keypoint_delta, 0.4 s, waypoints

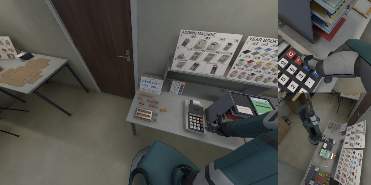R 520 745 198, -39 86 33, 87 46 -16, 0, tips 64 44 113, 21 54 124, 5 38 105. Base. Camera 850, 0 81 59, 100 0 0

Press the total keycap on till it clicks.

R500491498494497499503503497t462481512i496520502m501506469 B500500500
